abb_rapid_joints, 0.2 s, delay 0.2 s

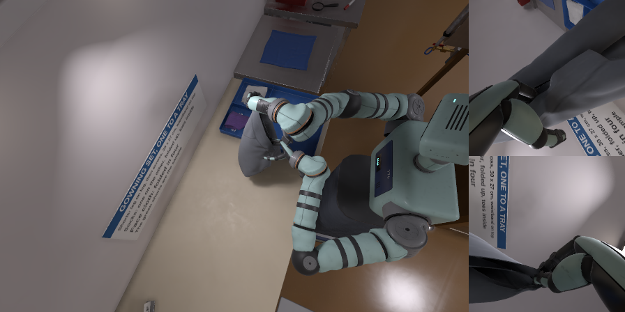R joints 121 7 -41 36 59 -136 54, 561 -37 644, 21 -79 -58, 97 10 21, 0, tips 15 34 105, 18 41 105, 4 36 104. L joints 79 48 -57 124 48 -85 21, 512 35 414, 92 22 -33, -24 97 -3, 30, tips 13 -18 105, 18 -61 106, 4 -60 106. Torso joints 349. Base. Camera 466 385 1213, 18 -35 -92, -96 -25 -10
T_ROB_R: MoveAbsJ [121.3,7.0,-41.1,36.1,59.0,-136.0,53.8], vmax, fine, tool0;
T_ROB_R: g_MoveTo 0.0;
T_ROB_R: Set_thumb [15.2,34.0,104.5];
T_ROB_R: Set_index [18.3,41.2,105.2];
T_ROB_R: Set_middle [3.5,36.2,104.5];
T_ROB_L: MoveAbsJ [78.7,47.6,-56.8,124.3,48.4,-84.5,20.8], vmax, fine, tool0;
T_ROB_L: g_MoveTo 30.2;
T_ROB_L: Set_thumb [12.8,-17.7,104.8];
T_ROB_L: Set_index [17.8,-60.5,105.6];
T_ROB_L: Set_middle [3.7,-60.3,105.6];
Set_torso [349.5];
Set_base [0.0,0.0,0.0];

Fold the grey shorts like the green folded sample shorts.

T_ROB_R: MoveAbsJ [121.4,7.0,-41.1,36.1,59.0,-136.1,53.7], vmax, fine, tool0;
T_ROB_R: g_MoveTo 0.1;
T_ROB_R: Set_thumb [19.2,74.8,76.1];
T_ROB_R: Set_index [13.6,11.8,86.0];
T_ROB_R: Set_middle [5.4,23.3,95.2];
T_ROB_L: MoveAbsJ [76.6,44.7,-58.1,126.2,47.2,-92.7,27.6], vmax, fine, tool0;
T_ROB_L: g_MoveTo 30.4;
T_ROB_L: Set_thumb [12.6,-16.9,104.7];
Set_base [0.0,-0.2,0.0];
